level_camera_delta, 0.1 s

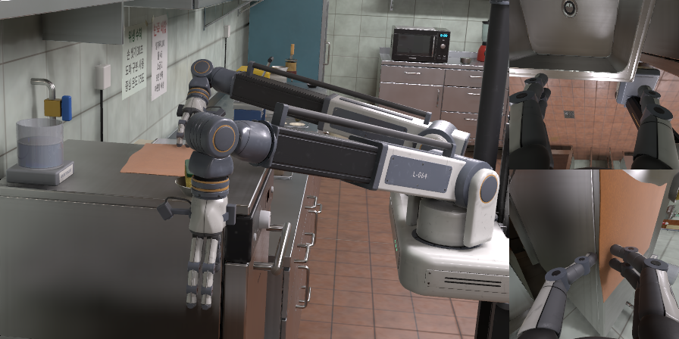R -157 470 1986, -12 69 -71, -8 -72 -69, 17, tips 0 -4 146, 12 31 146, -12 30 147. L -55 504 1197, 0 100 0, 12 0 99, 126, tips 0 75 145, 12 -74 147, -12 -74 147. Camera 1632, 1 25 97, 100 -4 0

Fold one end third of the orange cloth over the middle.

R500500500500500500484t500510494i500490498m500489497 L500500500500500500500
